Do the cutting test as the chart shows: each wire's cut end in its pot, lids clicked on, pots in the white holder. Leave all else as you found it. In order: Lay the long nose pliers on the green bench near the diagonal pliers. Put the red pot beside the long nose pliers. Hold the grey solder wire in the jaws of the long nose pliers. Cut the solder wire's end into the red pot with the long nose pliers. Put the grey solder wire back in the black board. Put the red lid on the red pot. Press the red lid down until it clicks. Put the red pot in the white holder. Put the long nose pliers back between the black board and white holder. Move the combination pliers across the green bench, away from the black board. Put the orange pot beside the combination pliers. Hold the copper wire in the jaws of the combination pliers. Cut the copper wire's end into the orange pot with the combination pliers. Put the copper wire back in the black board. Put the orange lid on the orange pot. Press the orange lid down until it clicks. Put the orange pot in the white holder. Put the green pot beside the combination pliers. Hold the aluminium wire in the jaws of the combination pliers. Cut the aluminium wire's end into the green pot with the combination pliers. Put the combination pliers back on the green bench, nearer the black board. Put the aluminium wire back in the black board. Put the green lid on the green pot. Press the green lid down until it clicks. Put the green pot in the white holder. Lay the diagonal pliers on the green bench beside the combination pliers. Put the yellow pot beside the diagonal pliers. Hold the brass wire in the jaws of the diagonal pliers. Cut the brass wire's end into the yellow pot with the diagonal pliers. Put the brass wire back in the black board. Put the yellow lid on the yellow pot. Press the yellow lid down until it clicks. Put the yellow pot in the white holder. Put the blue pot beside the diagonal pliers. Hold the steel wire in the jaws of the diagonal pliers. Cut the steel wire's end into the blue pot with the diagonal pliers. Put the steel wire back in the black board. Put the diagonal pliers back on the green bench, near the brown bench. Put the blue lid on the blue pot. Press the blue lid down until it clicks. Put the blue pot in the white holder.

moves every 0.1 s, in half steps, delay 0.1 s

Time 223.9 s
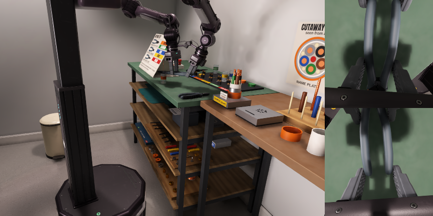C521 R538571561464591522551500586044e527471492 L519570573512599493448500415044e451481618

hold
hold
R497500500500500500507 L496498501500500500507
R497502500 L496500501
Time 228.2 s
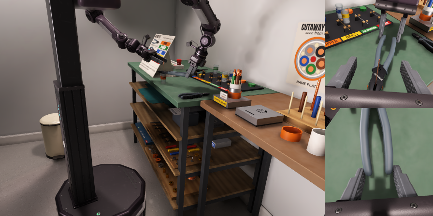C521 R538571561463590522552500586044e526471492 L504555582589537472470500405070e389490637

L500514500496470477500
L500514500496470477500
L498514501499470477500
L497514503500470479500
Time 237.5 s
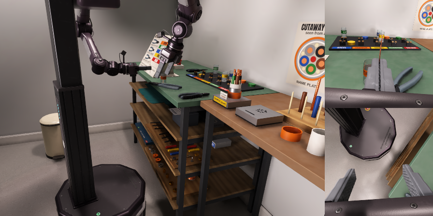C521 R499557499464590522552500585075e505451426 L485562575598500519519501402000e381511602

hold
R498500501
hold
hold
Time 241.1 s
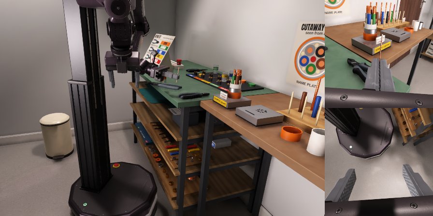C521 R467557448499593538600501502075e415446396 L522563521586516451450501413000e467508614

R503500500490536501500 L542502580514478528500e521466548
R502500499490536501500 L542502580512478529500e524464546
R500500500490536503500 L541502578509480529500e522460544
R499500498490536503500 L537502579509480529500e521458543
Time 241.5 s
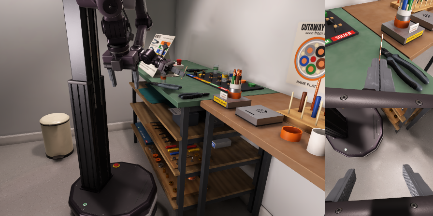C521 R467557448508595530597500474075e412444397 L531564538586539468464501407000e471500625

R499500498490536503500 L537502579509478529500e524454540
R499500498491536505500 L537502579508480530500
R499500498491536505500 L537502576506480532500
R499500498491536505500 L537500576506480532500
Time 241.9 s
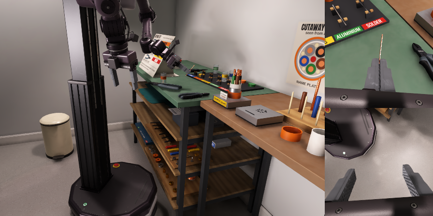C521 R467557447511597520586501448075e412443397 L540564555578560484479500402000e476489634

R497500500492536507500 L536498575503480531500
R497498500492532507500 L532500570501480528500
R496498498492530507500 L528500566502482527500
R496500498494532508500 L526500564501482528500
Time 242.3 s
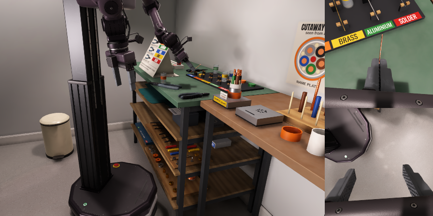C521 R467557447511599511569500427075e414445397 L548564571564577497495500400000e481475643

R496500498495532507500 L526500567499482530500
R496500498494532508500 L527500572499482530500
R494500500495534510500 L529500573498480531500
R496500498495536510500 L529500573496478532500
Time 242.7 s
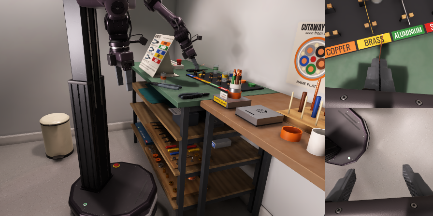C521 R467557446507600504549500413075e418449396 L555564586547588504508500400000e483470644

R496500498495536510500 L529500573495478534500e530516482
R496500501498530507500 L529498573493480532500e534518478
R497500500500516503500 L527496569493480532500
L522496560491480532500
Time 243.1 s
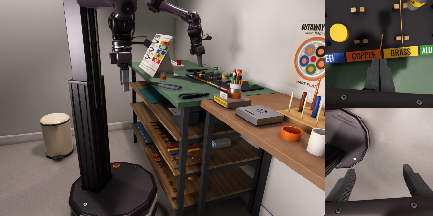C521 R466557446501600500525500403075e422453396 L563564602524597506524500403000e489472641

L516496547489480530500
L508498530492484525500e545510466
L500498513498492513500
hold
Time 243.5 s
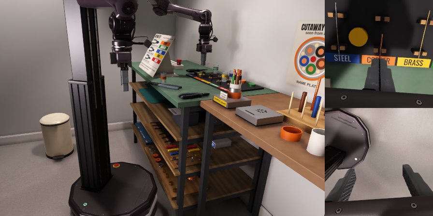C521 R466557446500600500523500403075e422453396 L567563613501600500538499408000e498476634

hold
hold
hold
hold
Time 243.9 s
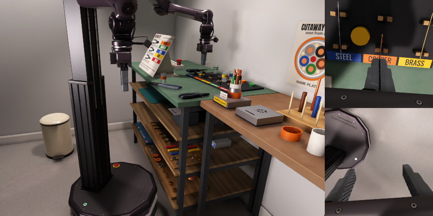C521 R466557446500600500523500403075e422452396 L567563613500600500539500408000e499476634

L499498498
L497498497
hold
hold
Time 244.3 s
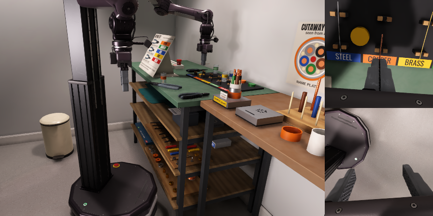C521 R466557446500600500523500403075e422453396 L567563613500600500539500408000e499476634

hold
L511524504
L526552506
L525558505
L517550504
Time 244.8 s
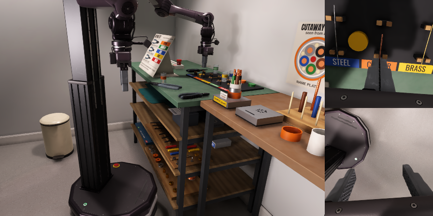C521 R466557446500600500523500403075e422453396 L570569614500600500539500408000e501479630

L507544502
L500538500
L497522500
L498504501499500498500
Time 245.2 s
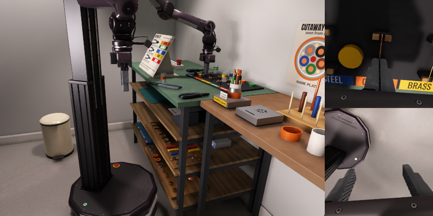C521 R466557446500600500523500403075e422452396 L572580614500600500539500408000e504483625

hold
L497498500
hold
hold
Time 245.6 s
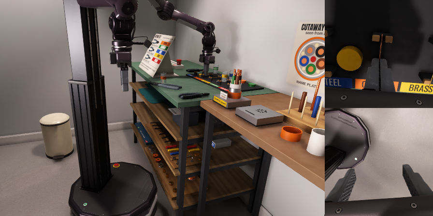C521 R466557446500600500523500403075e422452396 L573581614500600500539500408000e504483625

L497498500500500500514
hold
hold
hold
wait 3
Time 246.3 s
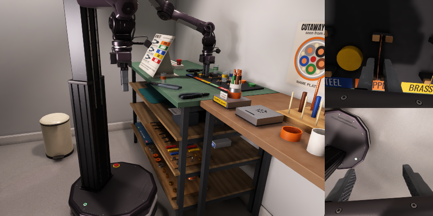C521 R466557446500600500523500403075e422452396 L572581614500600500539500408014e504483625

hold
L497480500
L497448500
L498424501
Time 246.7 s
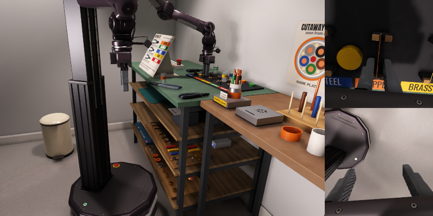C521 R466557446500600500523500403075e422453396 L573579614500600499539500408014e504483625

L497412500
L497428500e503470519
L497466500e507482508
hold
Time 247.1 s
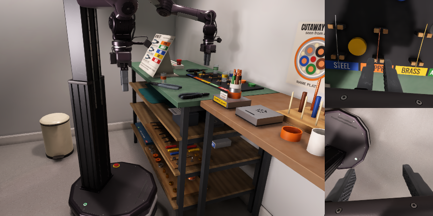C521 R466557446500600500523500403075e422452396 L573563614500600500539500408014e503476631

hold
hold
R496500495500498500500 L487486525500496500540e493478517
R496498493498496501500 L472472550500494500540e483454538
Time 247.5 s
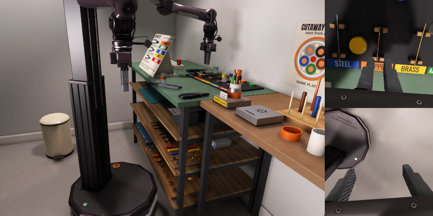C521 R467557446500600500523500403075e422453396 L573562614500600500539500408014e503476631

R496498495 L462464572500492500540e470444547
L457460582500490500540e463444545
L458458583500490500540
L458458583500492500529
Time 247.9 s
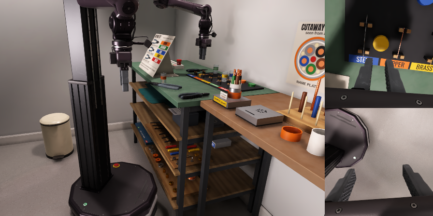C521 R466557445500600499525500403075e422452396 L566555629500600500545500410027e496464641

L458458583500492500500
L458458583500492500500
R497500497 L457458582500492500500
L456458583500490500500
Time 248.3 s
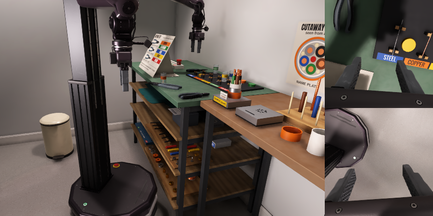C521 R466557445500600499525500403075e422453396 L557546648500600500550500414056e488449648

L457458585500490500500
L457458585500492500500
L456458583500492500500
L458456583500490500500
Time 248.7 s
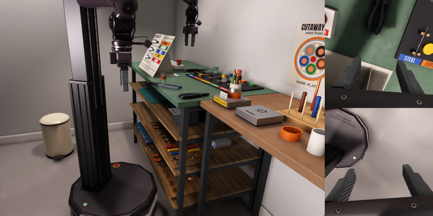C521 R466557445500600499525500403075e422452396 L548537667500600500556500417056e484433649

L458458583500490500500
L457458582500492500500
L456458583503492500500
L456458583503492500500
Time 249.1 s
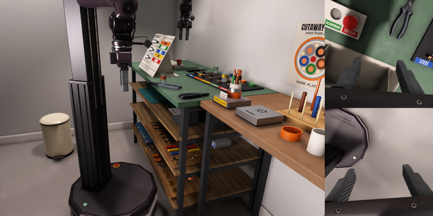C521 R466557445500600499525500403075e422452396 L539528685500600499562499421056e481425649

L457458582500492500500
L460460579500490500500
L465466567500490500500
L472474550501492502500
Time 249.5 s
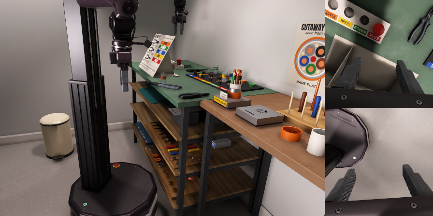C521 R466557445500600499525500403075e422452396 L530519704500600500567500426056e483425648

L484484524
L493494504
hold
L496498498
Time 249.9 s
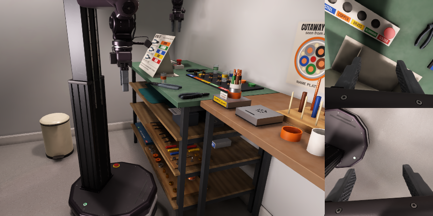C521 R466557445500600499525499403075e422452396 L527516711500600500569500428056e486427647

hold
hold
hold
hold
L496498495
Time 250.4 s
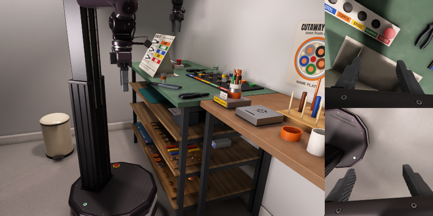C521 R466557445500600499525499403075e422452396 L527516711500600500569501428056e486427647

R497500497 L493496495
L493496495
hold
hold
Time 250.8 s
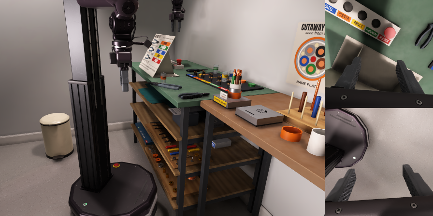C521 R466557445500600499525500403075e422452396 L526516711500600500569501428056e486427648

hold
B503497497
B510489487
B520477474
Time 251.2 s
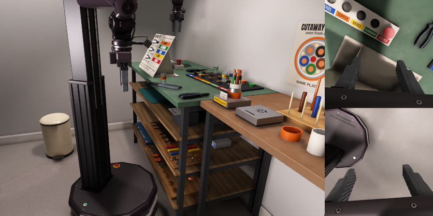C521 R466557444500600499524499403075e422452395 L528516710500600500569500427056e486427647

R501504489 B529466463
B534460457
B536458455
B534461458
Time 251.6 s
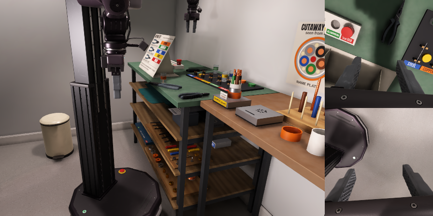C521 R464557421499600499513500401075e415452381 L557516678500600500560500420056e504426625

B527468465
L489506515 B518478476
B508490488
R495494512500500500500 B506495492
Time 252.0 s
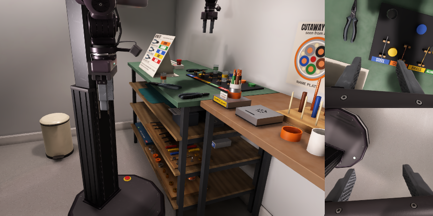C521 R460558402499600500503500400075e407452366 L577515648499600501552501415056e523427598

B514491485
B527481473
B538473462
L508486469503500500500 B544468456
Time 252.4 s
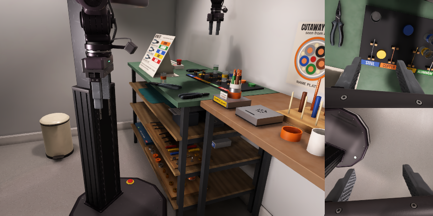C521 R458556397500600499497499400075e404452360 L589518637500600499547499412056e531427587

B544467455
B539469460
B531476468
L484504522 B520485479
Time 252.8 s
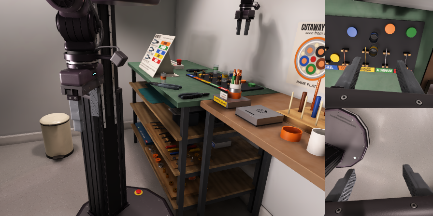C521 R456558369499600501484501401075e396452345 L618515589499600501535501406056e552426553

hold
hold
hold
hold
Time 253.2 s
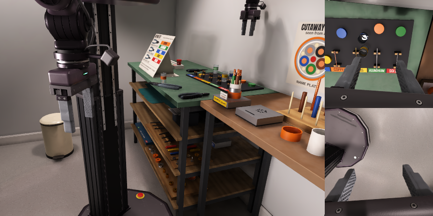C521 R454557368500600500482500402075e393452342 L620516584500600500533500406056e557427543

hold
hold
hold
hold
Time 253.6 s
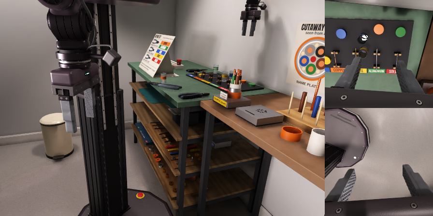C521 R454557367499600501482500402075e393452342 L621516583500600500533501405056e557427543

hold
hold
hold
R497506497 L497502497
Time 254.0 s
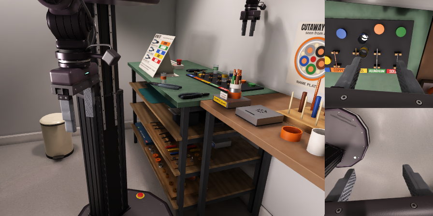C521 R454557368499600500482500402075e393452341 L621516584500600500533500406056e557427543

R499518496e502518499 L496512495e502516499
R496528498e502532499 L495524497e500530500
R496536501e500540500 L496536498e500540500
R497544500e502544499 L496544501e502544499
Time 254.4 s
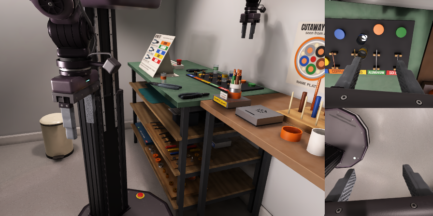C521 R454562367499600500482500402075e394456341 L621521583500600500533500405056e557430543

R498552501e504548499 L496550501e503548500
R497542500e504540499 L497540500e502540499
R497540500e502538499 L497536500e502538499
R499534498e500538500 L496532498e500536500
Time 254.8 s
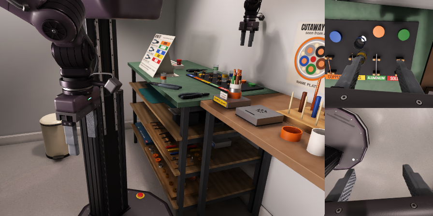C521 R454572367499600500482500402075e394465341 L621531584500600500533500406056e557440543

R496536501e502538499 L496534498e500536500
R497540500e502540499 L496536501e500540500
R497538500e502540499 L494536500e502540499
R497538500e500540500 L497536500e502540499
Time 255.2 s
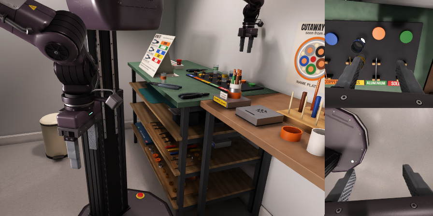C521 R454581367499600500482500402075e394474341 L621540583500600500533500406056e557448543

R499536498e500540500 L497534500e502538499
R497538500e502540499 L496536498e500538500
R497538500e502540499 L496536498e500540500
R497540500e502542499 L494538500e500542500
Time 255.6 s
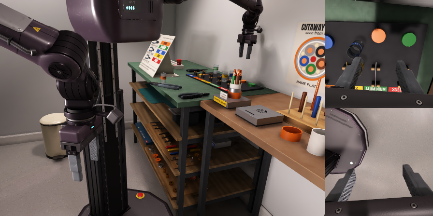C521 R454589367499600500482500402075e394482341 L621548583500600500533500405056e557457543

R497542500e502544499 L496538501e502542499
R497544500e502546499 L497542500e502544499
R497544500e500544500 L497542500e502544499
R497538500e500540500 L496536498e500540500
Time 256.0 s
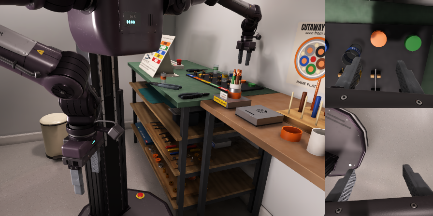C521 R454599367499600500482500402075e394492341 L621558583500600500533500405056e557466543

R498528501e500536500 L496526498e499534498
R497516500e498526501 L497516500e499522498
R497506500 Le502512499
L494498500
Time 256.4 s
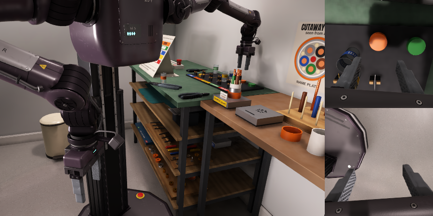C521 R454604367499600500482500402075e393499341 L621563583500600500533500405056e557474543

hold
hold
R497502500
L498504501
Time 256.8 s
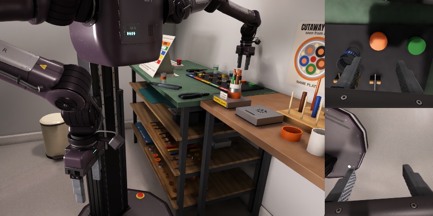C521 R454604367499600500482500402075e393499341 L621563583500600500533500405056e557474543

L505526503
L511548506
L511556509
L509554508
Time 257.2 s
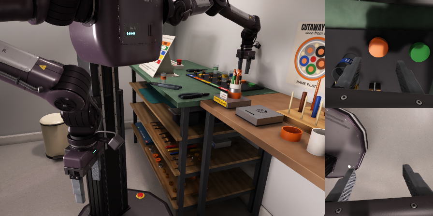C521 R454604367499600500482500402075e393499341 L623570584500600500533500406056e560478542

L505546506
L500538503
L498534501
L497530500
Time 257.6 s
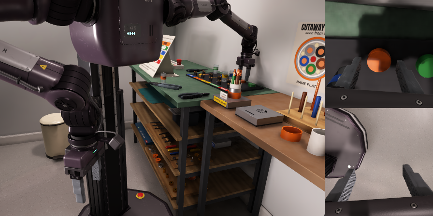C521 R454604367499600500482500402075e393499341 L624581585499600500533500406056e562484540

L497516500
hold
hold
hold
hold
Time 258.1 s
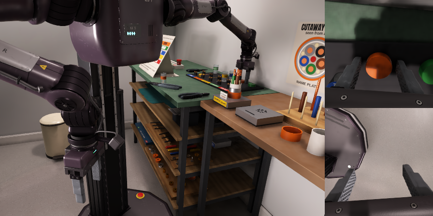C521 R454604367499600500482500402075e393499341 L624584585500600500533500405056e563485539

hold
L497498500
L499498498
L499496498
hold
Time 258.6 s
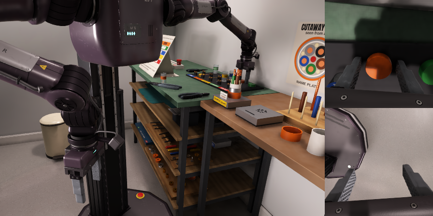C521 R454604367499600500482500402075e393499341 L625584585500600500533500405056e563486539

hold
L497498500500500500460
L497498500500500500460
L496496498500500500460
L496496498
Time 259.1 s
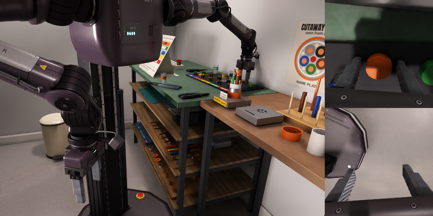C521 R454604367499600500482500402075e393499341 L625584586500600500533500406056e563486539

L496498498500500500460
L496498501500500500490
L497498500499500498490
L496498498499500498490
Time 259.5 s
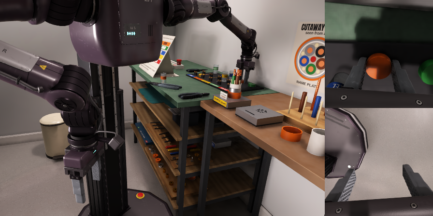C521 R454604367499600500482500402075e393499341 L625584585500600500533500405039e563486539

L496498498
hold
hold
hold
